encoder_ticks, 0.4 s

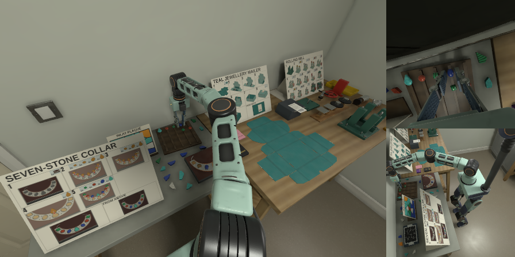R joints 39 86 77 46 -78 82 8, 690 -200 898, 4 0 -100, -4 -100 0, 25. Torso joints 416. Base. Head -29 43. Camera -8 95 1557, 64 -35 -68, -48 -88 0
2494,3025,2924,2569,1161,2976,2135,25,416,0,0,2048,1721,2538

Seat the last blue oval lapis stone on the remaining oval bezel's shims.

2494,3026,2923,2570,1160,2974,2135,16,416,0,0,2048,1722,2538
